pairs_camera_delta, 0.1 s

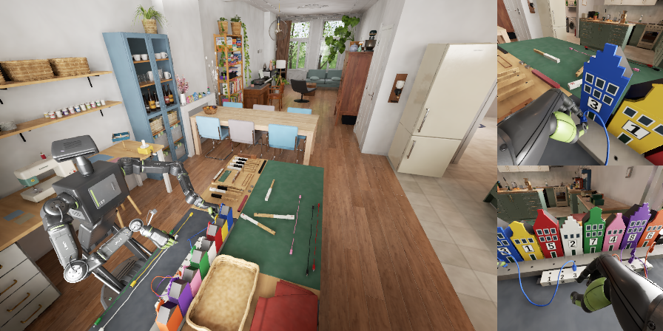R -425 427 1188, 43 46 78, 72 34 -60, 10, tips 15 29 124, 15 65 125, 7 44 74, -10 40 66, -21 39 60. L -205 356 1380, 38 92 -5, -80 30 -52, 0, tips 16 -38 124, 15 -60 126, 6 -45 62, -10 -43 56, -22 -42 50. Base. Camera 1077, -2 -86 -51

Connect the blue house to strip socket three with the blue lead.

R: position x=+0 y=+0 z=+0 grip=+1 thumb thumb_x=+0 thumb_y=-1 thumb_z=+0 index index_x=+0 index_y=-1 index_z=+0 middle middle_x=+0 middle_y=+0 middle_z=+0 ring ring_x=+0 ring_y=+0 ring_z=+0 little little_x=+0 little_y=+0 little_z=+0 | L: position x=-1 y=+5 z=+2 rotation rx=+1.8 ry=+1.0 rz=-1.7 grip=-1 thumb thumb_x=+2 thumb_y=-13 thumb_z=-4 index index_x=+2 index_y=+12 index_z=-4 middle middle_x=+0 middle_y=+0 middle_z=+0 ring ring_x=+0 ring_y=+0 ring_z=+0 little little_x=+0 little_y=+0 little_z=+0 | base forward=+0 left=+0 turn_left=+0.0
